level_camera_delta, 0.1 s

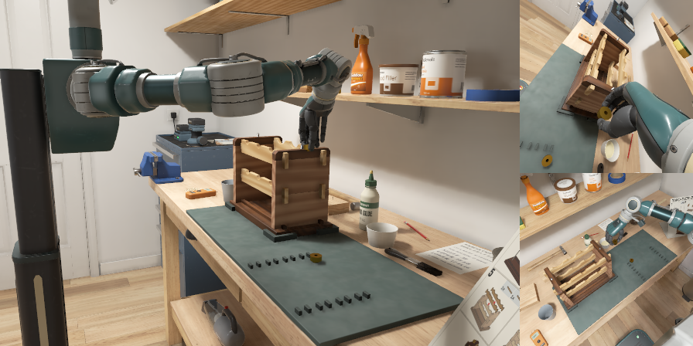R 131 160 1126, 1 100 0, -21 1 98, 22, tips 15 30 124, 21 69 124, 4 66 126, -13 62 122, -28 65 109. Base. Camera 448, 0 21 98, 100 -1 0

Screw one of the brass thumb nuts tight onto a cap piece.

R496477549500489500485t500513496i500495499m501491497r500501500l500500500 B500500500
